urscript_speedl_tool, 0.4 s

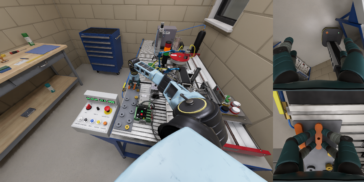R -16 550 596, 0 100 0, 98 0 -18, 11, tips 18 -13 130, 19 14 130, -19 14 131, -19 -13 130. L -443 268 -69, 0 100 0, 70 0 72, 112, tips 19 66 131, 19 -66 131, -19 -66 131, -19 66 131. Base. Head -46 46. Camera 572, 0 72 70, 100 0 0

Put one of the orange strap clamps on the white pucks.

speedl(in_tool([0.000, 0.001, -0.103, 0.00, 0.00, 0.00]), a=5) # right
rq_move(255) # right
set_thumb([0.000, 0.000, 0.000]) # right
set_index([0.000, 0.000, 0.000]) # right
set_middle([0.000, 0.000, 0.000]) # right
set_ring([0.000, 0.000, 0.000]) # right
speedl(in_tool([0.000, 0.000, 0.000, 0.00, 0.00, 0.00]), a=5) # left
rq_move(0) # left
set_thumb([0.000, 0.000, 0.000]) # left
set_index([0.000, 0.000, 0.000]) # left
set_middle([0.000, 0.000, 0.000]) # left
set_ring([0.000, 0.000, 0.000]) # left
set_base([0.000, 0.000, 0.000])
set_head([0.00, 0.00])
